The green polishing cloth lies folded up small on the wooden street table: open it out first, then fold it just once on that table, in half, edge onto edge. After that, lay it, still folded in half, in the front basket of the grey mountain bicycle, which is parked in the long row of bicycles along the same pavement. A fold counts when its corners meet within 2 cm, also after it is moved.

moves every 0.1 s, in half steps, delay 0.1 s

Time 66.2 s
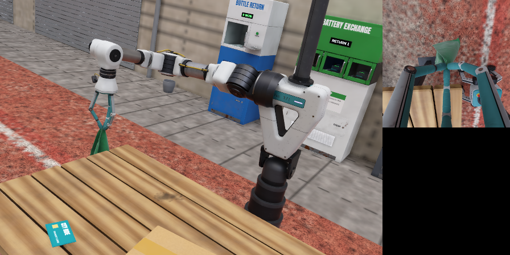C521 R435635563500600500594500533001t500494700i506505700m493505700e489577632

hold
hold
hold
hold
hold
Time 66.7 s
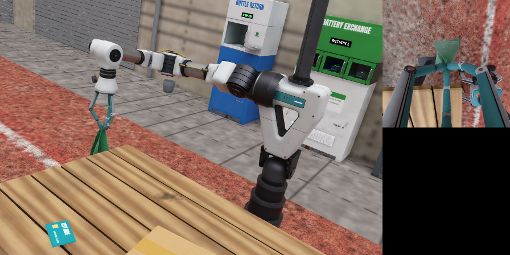C521 R435635563500600500594500533001t500494700i506505700m493505700e489577632

hold
hold
R510504483498510499500
R518510464498520499500
R527514444500530500500
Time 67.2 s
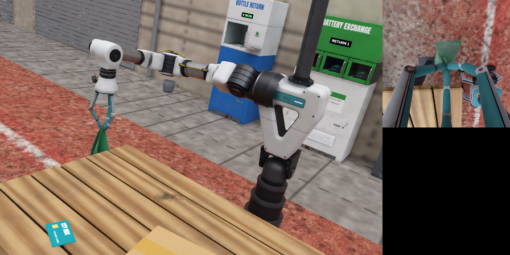C521 R435636562500600500595500531001t500494700i506505700m493505700e489576632

R533514434500532500500
R540514431500528500500
R546512432500522500500
R555510437
R562506441
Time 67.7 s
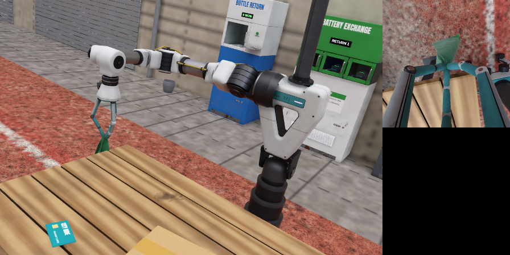C521 R442639549500600500599500513001t500494700i506505700m493505700e485571626

R565504443
R563502442
R560504440
R557502436498500499500
R553502431
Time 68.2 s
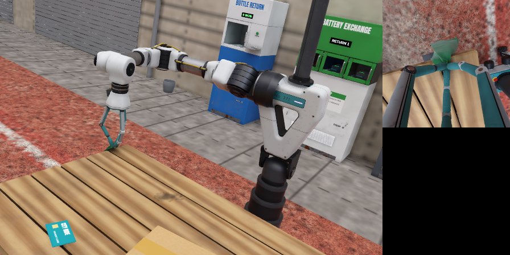C521 R453641537500600501599500512001t500494700i506505700m493505700e481567621

R547500430
R541500429
R536498433
R526498450
hold
